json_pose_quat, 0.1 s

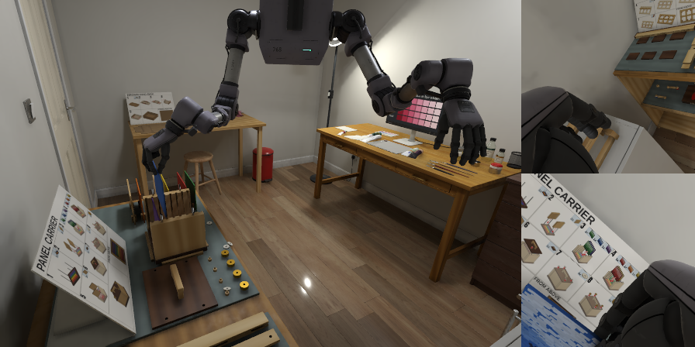R 528 -422 301, 2 -10 -100, 60 -80 9, 0, tips 14 41 125, 21 55 126, 5 54 125, -12 43 56, -28 40 50. L 592 425 435, 0 0 -100, -100 0 0, 96, tips 15 12 123, 26 -105 124, 5 -106 125, -16 -106 122, -40 -102 103. Base. Camera 1364 -2 669, -92 -8 -39, -10 99 2
{"right": {"position": [0.528, -0.422, 0.301], "rotation": [0.048, 0.948, 0.316, -0.007], "gripper": 0.000, "thumb": [0.014, 0.041, 0.125], "index": [0.021, 0.055, 0.126], "middle": [0.005, 0.054, 0.125], "ring": [-0.012, 0.043, 0.056], "little": [-0.028, 0.040, 0.050]}, "left": {"position": [0.592, 0.425, 0.435], "rotation": [0.000, -0.707, 0.707, 0.000], "gripper": 0.096, "thumb": [0.015, 0.012, 0.123], "index": [0.026, -0.105, 0.124], "middle": [0.005, -0.106, 0.125], "ring": [-0.016, -0.106, 0.122], "little": [-0.040, -0.102, 0.103]}, "base": [0.000, 0.000, 0.000]}

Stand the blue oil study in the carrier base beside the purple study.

{"right": {"position": [0.527, -0.420, 0.298], "rotation": [0.047, 0.950, 0.308, -0.001], "thumb": [0.018, 0.063, 0.116], "index": [0.020, 0.042, 0.121], "middle": [0.005, 0.044, 0.120], "ring": [-0.012, 0.042, 0.057], "little": [-0.027, 0.040, 0.051]}}
